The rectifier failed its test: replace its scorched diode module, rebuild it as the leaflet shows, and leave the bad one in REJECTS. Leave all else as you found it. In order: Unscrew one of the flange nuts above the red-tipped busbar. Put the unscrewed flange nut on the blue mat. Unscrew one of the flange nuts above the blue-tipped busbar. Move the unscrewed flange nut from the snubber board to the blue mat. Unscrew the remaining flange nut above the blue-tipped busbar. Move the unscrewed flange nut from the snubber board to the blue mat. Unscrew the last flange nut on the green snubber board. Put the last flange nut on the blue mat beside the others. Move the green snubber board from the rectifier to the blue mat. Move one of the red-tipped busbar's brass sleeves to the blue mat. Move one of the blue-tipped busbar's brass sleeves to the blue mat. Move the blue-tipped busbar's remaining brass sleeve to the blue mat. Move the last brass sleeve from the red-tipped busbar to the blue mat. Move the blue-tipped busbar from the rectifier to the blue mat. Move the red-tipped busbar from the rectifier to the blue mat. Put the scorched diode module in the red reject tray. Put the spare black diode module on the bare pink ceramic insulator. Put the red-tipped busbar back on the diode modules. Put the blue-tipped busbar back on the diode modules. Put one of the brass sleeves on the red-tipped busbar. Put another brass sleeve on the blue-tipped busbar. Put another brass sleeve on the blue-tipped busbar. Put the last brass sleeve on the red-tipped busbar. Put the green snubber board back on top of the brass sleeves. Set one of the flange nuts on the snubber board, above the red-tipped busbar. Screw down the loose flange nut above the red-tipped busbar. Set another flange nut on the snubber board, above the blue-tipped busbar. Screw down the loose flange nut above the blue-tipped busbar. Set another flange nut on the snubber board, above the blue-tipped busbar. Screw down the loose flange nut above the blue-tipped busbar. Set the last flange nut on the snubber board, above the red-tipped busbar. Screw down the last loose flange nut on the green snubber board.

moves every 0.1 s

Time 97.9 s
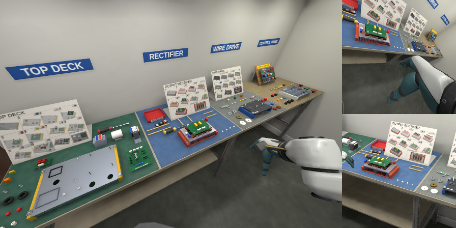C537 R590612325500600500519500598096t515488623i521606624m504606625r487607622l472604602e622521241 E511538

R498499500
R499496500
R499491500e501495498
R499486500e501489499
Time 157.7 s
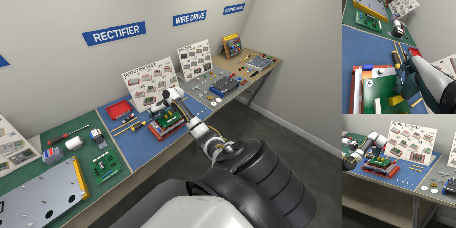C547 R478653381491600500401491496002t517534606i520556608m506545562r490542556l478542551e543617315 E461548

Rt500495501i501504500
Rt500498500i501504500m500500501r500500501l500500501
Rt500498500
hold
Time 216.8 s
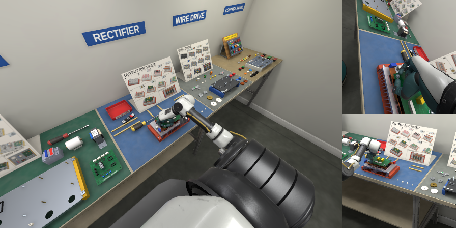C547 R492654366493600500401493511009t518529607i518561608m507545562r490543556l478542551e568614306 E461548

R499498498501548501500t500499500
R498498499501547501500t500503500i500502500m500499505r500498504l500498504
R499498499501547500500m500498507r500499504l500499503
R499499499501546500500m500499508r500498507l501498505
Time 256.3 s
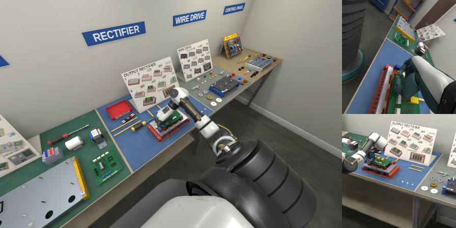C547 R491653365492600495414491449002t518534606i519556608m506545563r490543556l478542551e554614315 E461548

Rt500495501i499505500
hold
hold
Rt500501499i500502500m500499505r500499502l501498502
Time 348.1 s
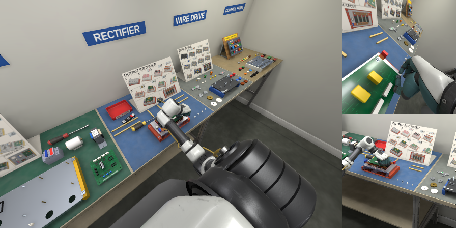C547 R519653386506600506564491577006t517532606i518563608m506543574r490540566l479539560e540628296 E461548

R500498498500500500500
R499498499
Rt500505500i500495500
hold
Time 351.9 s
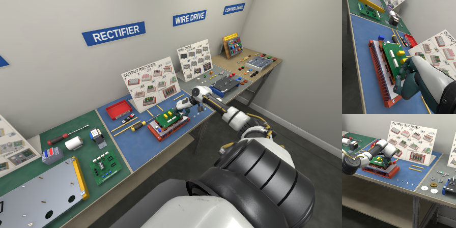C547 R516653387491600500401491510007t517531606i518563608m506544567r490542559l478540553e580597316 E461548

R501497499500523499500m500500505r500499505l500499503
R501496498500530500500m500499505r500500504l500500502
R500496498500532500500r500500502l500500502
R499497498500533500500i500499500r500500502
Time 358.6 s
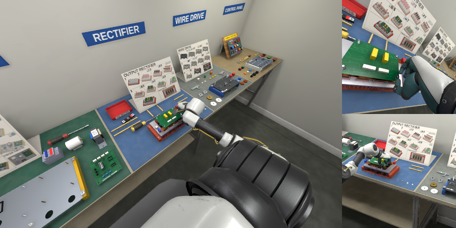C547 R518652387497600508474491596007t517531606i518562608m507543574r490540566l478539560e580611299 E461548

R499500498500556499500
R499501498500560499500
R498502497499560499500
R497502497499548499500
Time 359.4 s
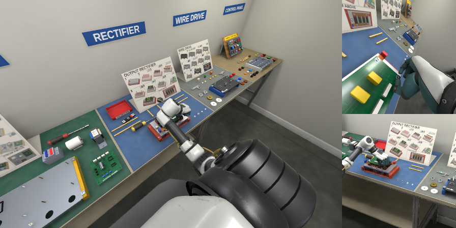C547 R518653386506600507564491577007t517531606i518562608m507543574r490540566l478539560e539628296 E461548

hold
hold
Rt500505500i500495500
hold
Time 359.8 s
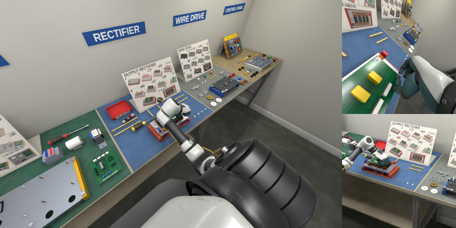C547 R518653386506600506564491577003t517534606i518560608m507543574r490540566l478539560e539628296 E461548

Ri501494500
Rt500498500i501494500
Rt500500499i500497498
Rt501506496i501493495m500500498r500501498l501501498
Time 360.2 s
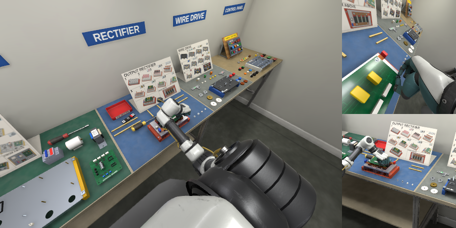C547 R518653386506600506564492577002t517533606i518557609m507543574r490540566l478539559e539628296 E461548

Rt501511494i502490492m500500497r500500497
Rt501511494i502489493m500500497r500500497l501500497
R499498500500487500500t502513493i503487492m500500497r500500497l500500498
R500499501500464500500m500500497r500500497l500500498
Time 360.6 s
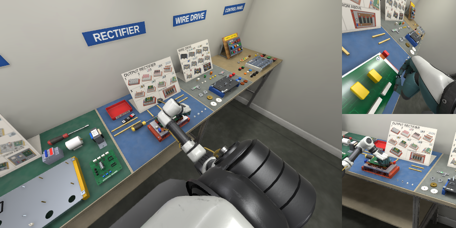C547 R519653386505600507553492584001t517534606i518557608m507543570r490540562l479540556e541628296 E461548

R500499501500446501500m500500497r500500497l500500498
R500499501500440501500m500500497r500500497l501501498
R499499501500443501500
R497499500500448500500t500513493m500500497r500501497l500501498
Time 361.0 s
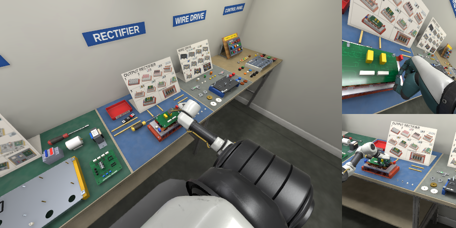C547 R518653387498600508475492597001t519534606i518557608m507543567r490540559l479541554e572618297 E461548

R497499500500453501500
R497499500500458501500
R497499499500464501500m500501498r500501499l500501498
R498499499500467501500
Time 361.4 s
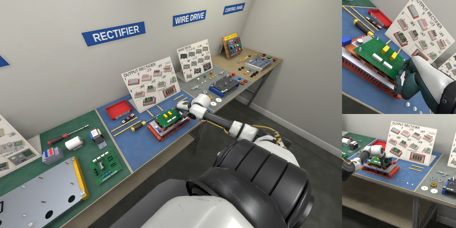C547 R517653387494600506427492567001t516534606i518557608m507544564r490541557l478542551e588599306 E461548

R498499499500467500500
R498499499500467500500m500501499r499501499
R498499499500467500500
R498499499500467500500
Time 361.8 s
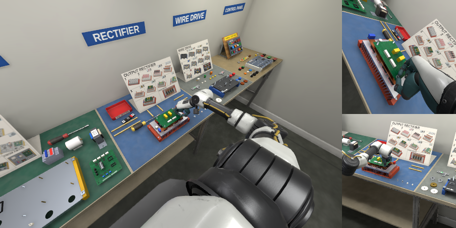C547 R517653387492600502404492526002t517534606i518557609m507545563r490542556l478542551e586594313 E461548

R498499499500475501500
R498499499500488501500
hold
hold
Rt502509496i502491495r500501500
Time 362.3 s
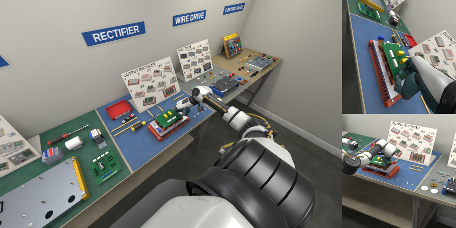C547 R516653387491600501401491510002t517534606i518557609m507545562r490542556l478542551e580597316 E461548

Rt501503499i501497499r500501500
Rt500499500i500501500r500499500
Rt500496500i499504500r500499500
Rt500495502i499505500
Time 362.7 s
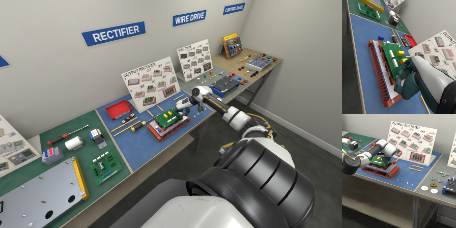C547 R516653387491600501401491510004t517533606i518558609m507545562r490542556l478542551e580597316 E461548

Rt500497500
R500498499t500501500i499503500m500499504r500500503l500499503
Ri500501499m500498507r500499504
R500498499500503500500m500498507r500497504l501498506
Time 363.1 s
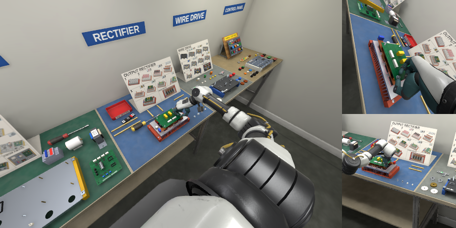C547 R516653387491600501401491510008t517531607i518563608m507544566r490541559l478541553e581597316 E461548

R500498499500514499500t501501499m499500506r500499506l500499503
R501497500500525499500m499500505l500500503
R500496499500531500500m500500502l500500502
R500496498500532500500m500500502r500500502
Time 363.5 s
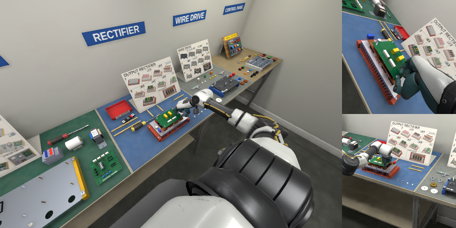C547 R517652387493600503408492539006t518532606i518563608m506543573r490540564l478540557e587594312 E461548

R499498498500532500500l501500501
R499498499501532500500r500500501l501500501
R499499499501533500500
R499499499500537500500
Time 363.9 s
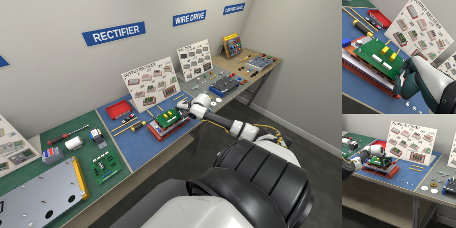C547 R517652387495600506436492576006t518532606i518563608m506543574r490540566l479540559e588600305 E461548

R500499498500542500500l500499501
R500499499501546500500
R500500499500553499500
R499501498499558499500
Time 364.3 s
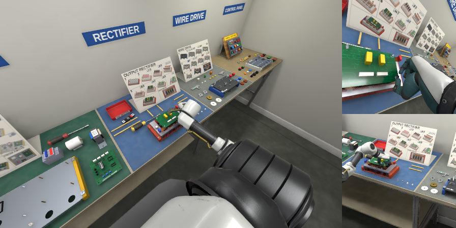C547 R518652387499600509496491600006t518532606i518563608m506543574r490540566l478539559e569620296 E461548

R498502497499560499500
R497502497499555498500
R497500498499534498500
R498499498500512499500
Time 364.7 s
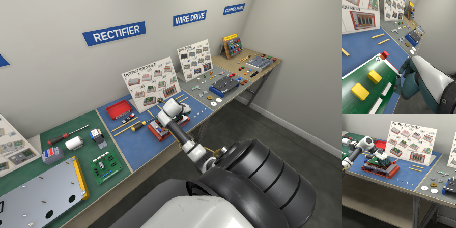C547 R519653386505600507562491578006t518532606i518563608m506543574r490540566l478539560e541628296 E461548

R500500498
hold
R500499498499500499500
hold
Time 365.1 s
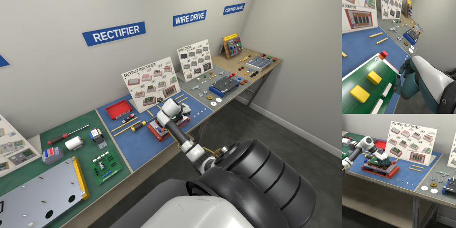C547 R518653386505600507563491577006t518532606i518563608m506543574r490540566l478539560e539628296 E461548

R500500499
hold
R500499499
hold
hold
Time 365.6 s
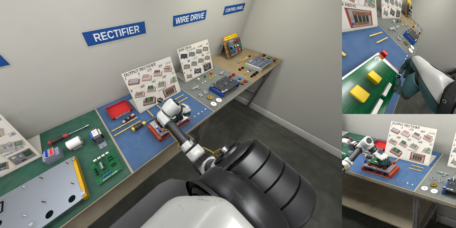C547 R519653386506600506563491577006t518532606i518563608m506543574r490540566l478539560e539628296 E461548

Rt500504500i501495500
hold
Ri501495500
Rt500498500i500495500
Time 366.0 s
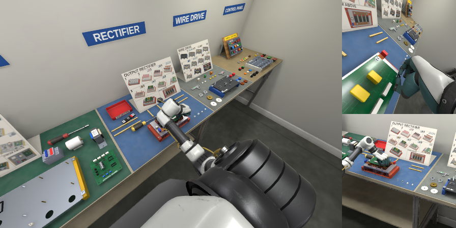C547 R519653386506600506563491577001t518535606i519558608m506543574r490540566l478539560e539628296 E461548

Ri500495500
Rt500501499i500497498
R499499499500495500500t500503498m500500498r500500498l501500498
R500499499500474500500t501505498i501496497m500500497r500500497
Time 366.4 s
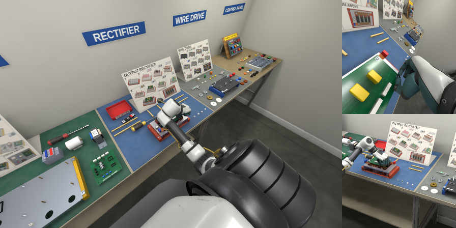C547 R519653386505600506558492581001t518534605i518557608m506543573r490540565l479539558e540628296 E461548

R500498501500453500500t500503499l500501498
R500498501500442501500m500500498r500501498l500501498
R499498501500441501500
R499498500500445501500
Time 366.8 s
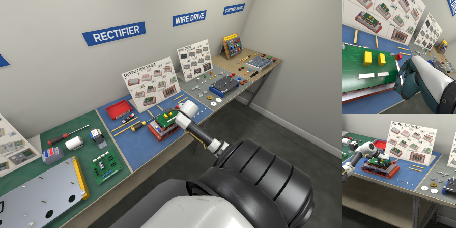C547 R518653387499600508482492598000t518535606i519557608m506543570r490541562l479540556e569620296 E461548

R498499499500450501500
R497498499500456501500
R497498498500462501500
R498498498500466501500m500500499
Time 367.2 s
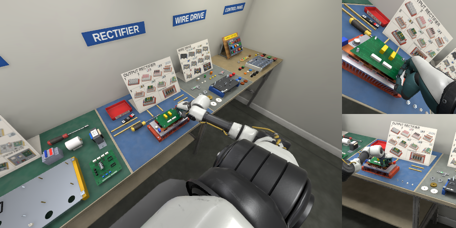C547 R517653387494600506430492571000t517535606i519557608m506543570r490541562l479540556e588600304 E461548

R498499498499467500500
R498499498499468500500
R498499498500468500500
R499498498500467501500
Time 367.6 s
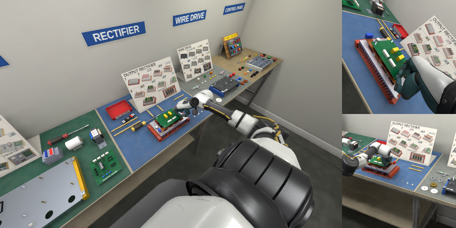C547 R517653387493600503406492532000t517535606i519557608m506543569r490541562l479540556e587594312 E461548

R499498498500470501500
R499498498500481501500
hold
hold
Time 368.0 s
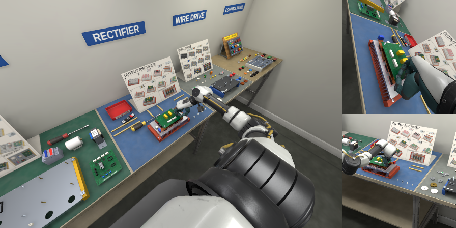C547 R517653387491600501401491510000t517535606i519557608m506543569r490541562l479540556e581597316 E461548

hold
Rt500501500i500498499
Rt500499500i500500499
Rt500497500i500502500
Rt500496502i500504500
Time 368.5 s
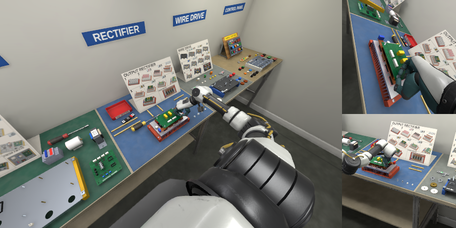C547 R517653387491600501401491510002t517533606i518558608m506543569r490541562l479540556e581597316 E461548

Rt500497500
Rt500500499i499503500m500500501
R500498499500508499500t500501499m500500503r500500502l500500502
R500498499500521499500m500500504
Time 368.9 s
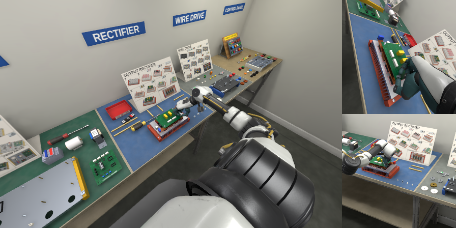C547 R517653387492600501401492514006t517532606i518562608m506543571r490541563l479540557e582596315 E461548

R500497499500530500500m500500502r500500502
R500496498500532500500m500500502r500500502l500500501
R500497498500532500500
R499498499501532500500
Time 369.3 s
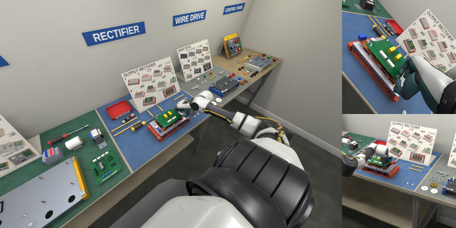C547 R517652387494600504417493555006t517532606i518562608m506543573r490541566l478540558e589594310 E461548

R498498499501532501500t501500501l501499501
R499498499501535500500
R500499499500540499500
R500499499500546500500
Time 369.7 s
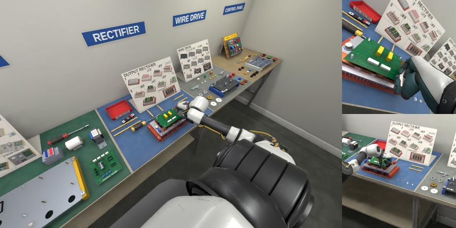C547 R518652387496600507453492588006t518532607i518562608m506543574r490541566l479539559e584606301 E461548

R500500499500552500500
R499500498500557499500
R498501498500559498500
R497502497499559498500
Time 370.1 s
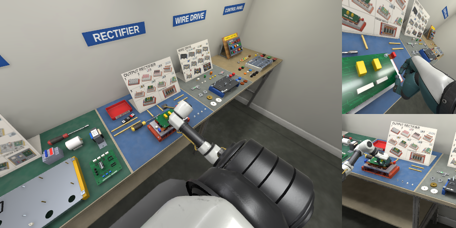C547 R519652387502600509530491595006t518532607i518562608m506543574r490541566l479539559e555626294 E461548

R497501497499543499500
R498500498500521499500
hold
hold
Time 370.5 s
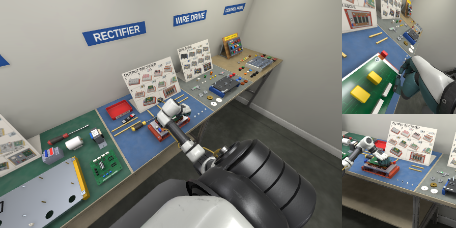C547 R519653386505600507564491576006t518532607i518562608m506543574r490541566l479539559e540628296 E461548

hold
hold
hold
hold
